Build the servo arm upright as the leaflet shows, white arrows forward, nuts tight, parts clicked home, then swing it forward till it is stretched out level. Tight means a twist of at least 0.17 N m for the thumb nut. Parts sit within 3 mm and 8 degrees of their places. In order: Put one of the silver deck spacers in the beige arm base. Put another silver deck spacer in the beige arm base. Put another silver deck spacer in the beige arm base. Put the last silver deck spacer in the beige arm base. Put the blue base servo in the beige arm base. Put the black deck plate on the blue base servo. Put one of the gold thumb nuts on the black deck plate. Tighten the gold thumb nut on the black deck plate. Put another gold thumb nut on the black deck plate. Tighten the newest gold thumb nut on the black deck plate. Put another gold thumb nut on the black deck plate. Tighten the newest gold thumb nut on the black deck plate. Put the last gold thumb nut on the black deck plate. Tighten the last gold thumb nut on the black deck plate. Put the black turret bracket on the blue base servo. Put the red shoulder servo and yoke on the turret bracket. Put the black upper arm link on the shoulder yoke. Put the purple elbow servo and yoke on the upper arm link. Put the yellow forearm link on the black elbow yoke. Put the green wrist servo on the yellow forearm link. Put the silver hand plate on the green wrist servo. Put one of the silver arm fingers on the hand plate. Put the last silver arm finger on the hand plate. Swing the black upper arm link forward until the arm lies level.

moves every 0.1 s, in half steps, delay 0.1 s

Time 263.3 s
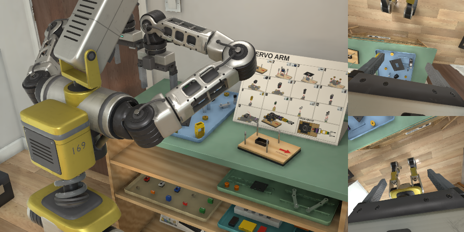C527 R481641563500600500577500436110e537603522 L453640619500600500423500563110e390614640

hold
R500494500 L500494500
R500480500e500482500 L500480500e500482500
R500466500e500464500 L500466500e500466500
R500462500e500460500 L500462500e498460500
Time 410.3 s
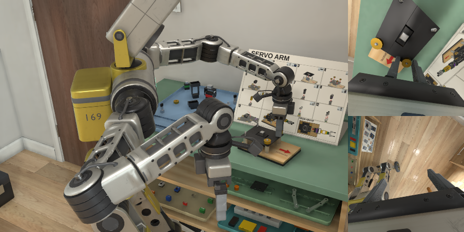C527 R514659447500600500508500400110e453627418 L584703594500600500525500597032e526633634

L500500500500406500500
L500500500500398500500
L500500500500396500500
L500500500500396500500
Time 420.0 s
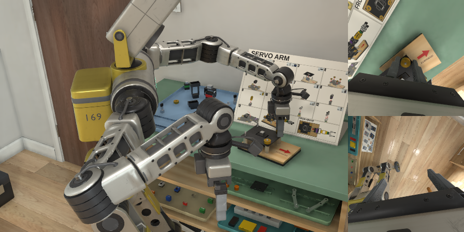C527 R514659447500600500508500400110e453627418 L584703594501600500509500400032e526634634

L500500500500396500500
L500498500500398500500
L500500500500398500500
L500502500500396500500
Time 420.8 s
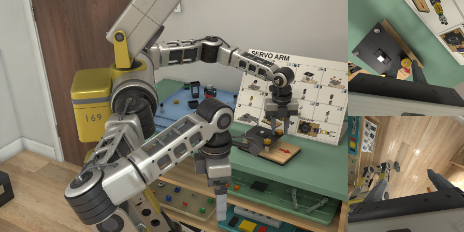C527 R514659447500600500508500400110e453628418 L584703594500600501599500510032e526634634

L500500500500456500500
L500500500500480500500
hold
L500500500500500500500
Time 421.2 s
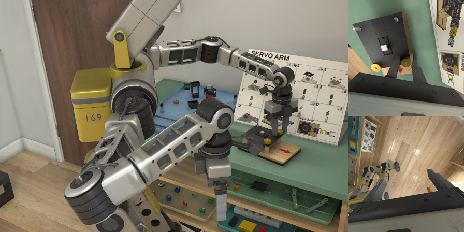C527 R514659447500600500508500400110e453628418 L584703594500600500592500539032e526634634

hold
L500500500500500500483
hold
hold
hold
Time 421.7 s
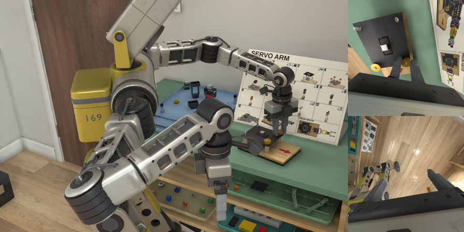C527 R514659447500600500508500400110e453628418 L584703594500600500592500539024e526634634

L500500500500504500500
L500500500500526500500
L500500500500552500500
L500500500500576500500
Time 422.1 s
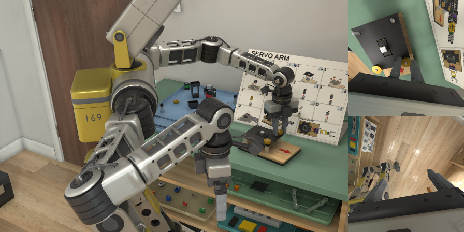C527 R514659447500600500508500400110e453628418 L584703594500600501597500525024e526634634

L500500500500594500500
L500500500500600500500
L500500500500602500500
L502500500500604500500
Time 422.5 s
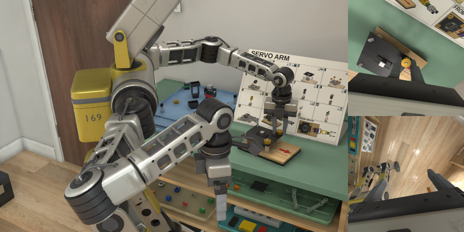C527 R514659447500600500508500400110e453628418 L584703594500600500585500447024e526634634

L502500500500604500500e500492500
L502500500500602500500
L502500500500602500500
L502500498500604500500
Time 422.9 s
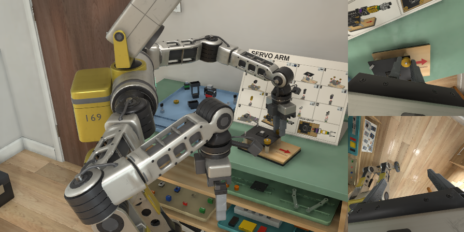C527 R514659447500600500508500400110e453628418 L584703594500600500522500403024e526633634

L502500498500604500500
L502500498500604500500
L502500498500604500500
L502500498500602500500
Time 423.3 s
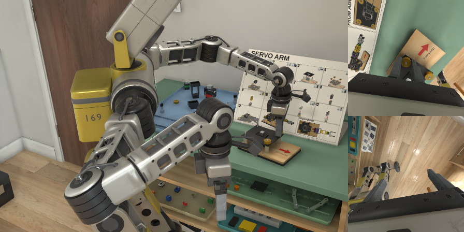C527 R514659447500600500508500400110e453628418 L584703595500600500446500416024e526634634

L503500496500602500500
L503500496498604500500
L503500496498604500500
L501500496498604500500
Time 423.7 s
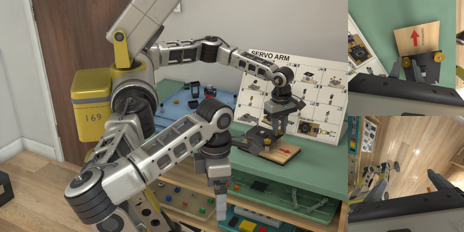C527 R514659447500600500508500400110e453628418 L584703595500600500402500479024e526634634

L501500496498604500500
L501500496498604500500
L501500496500604500500
L499500496500604500500
